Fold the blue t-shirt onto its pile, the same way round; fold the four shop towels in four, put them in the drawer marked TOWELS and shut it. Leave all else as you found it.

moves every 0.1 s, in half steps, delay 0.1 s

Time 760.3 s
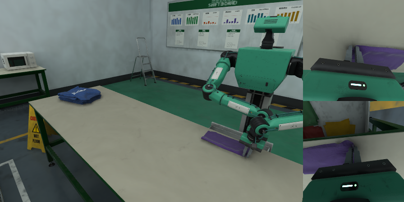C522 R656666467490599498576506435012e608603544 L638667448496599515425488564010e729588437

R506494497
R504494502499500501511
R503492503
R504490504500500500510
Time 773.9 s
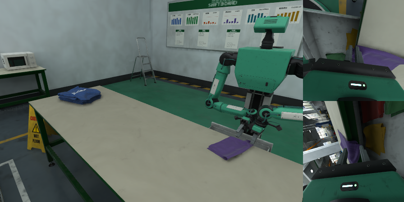C522 R651668506426531440524595520039e641654617 L663667478485599498428488432010e752597437

R499508501487498515500
R500506503493500510500
R501502501496500504500
hold
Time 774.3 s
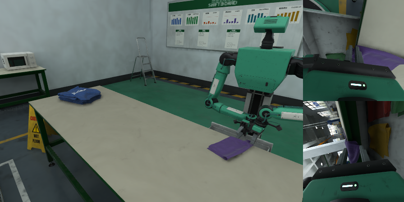C522 R651670506424521438516598513039e641654617 L663667478485599498428488432010e752597437

hold
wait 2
R499498501
R497498503
hold
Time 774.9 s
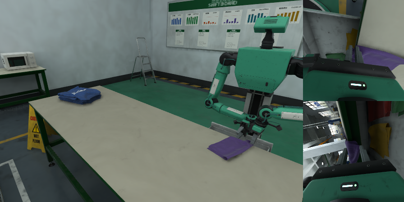C522 R651670506425521438516598513039e640654617 L663667478485599498428488432010e752597437

hold
hold
R500500494501502499512
R499504490504504496535
R498506483506506492500
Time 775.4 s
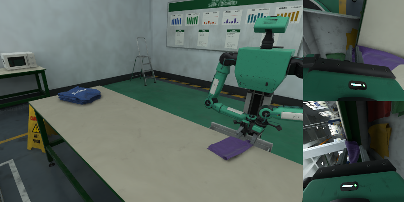C522 R650670504424523439518597514069e641654616 L663667478485599498428488432010e752597437

R495508480507506490520
R491508479506506492500e503502475
R485508481504504493504
R482506481
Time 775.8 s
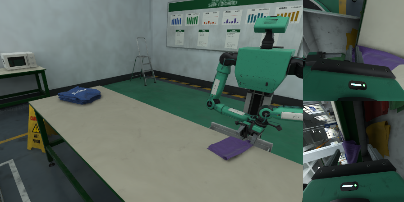C522 R649672500423529443523596517093e643654611 L663667478485599498428488432010e752598437

R482504481501500499500
R482502481
R481500480
R477500478
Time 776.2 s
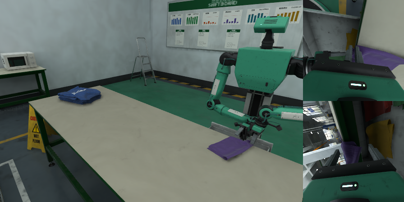C522 R644673495423531444525595518093e642654608 L663667478485599498428488432010e752598437

R475498480
R482498484
R490496490500500500485
R499492501
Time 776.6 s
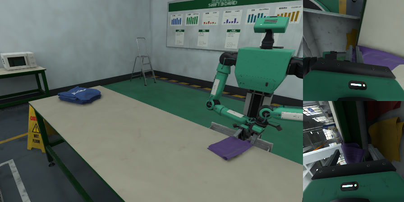C522 R641673491423531444525595518093e640654605 L663667478485599498428488432010e752598437

R505486509500500500489
R510486513
R508486512
R504492507
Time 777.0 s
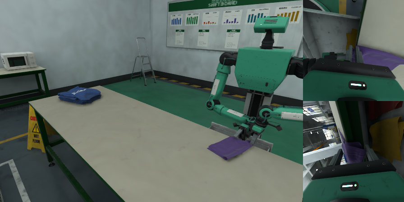C522 R642670493423531444525595519072e641654606 L663667478485599498428488432010e752598437

hold
hold
R503496506500500500496
R504494507500500500488
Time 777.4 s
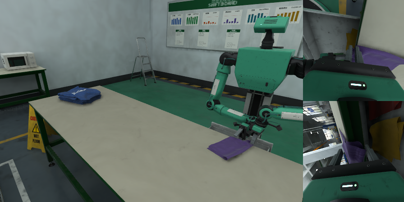C522 R642670493423531444525595519068e641654607 L663667478485599498428488432010e752598437

R507492510
R508490512500500500491
R510488513
R510488513500500500491e496498501
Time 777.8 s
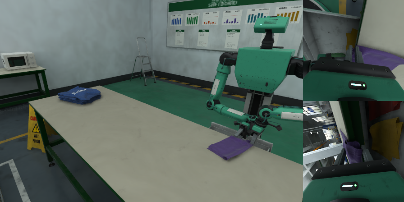C522 R643669495423531444525595519051e642654608 L663667478485599498428488432010e752598437

R510488513
R507488513497500500490
R503488509
R497488503500500500500
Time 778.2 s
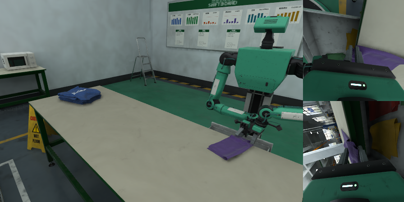C522 R645666497424531443525595518032e641654609 L663667478485599498428488432010e752597437

R493492498
R490496496500500500496
R490500496
R493500496
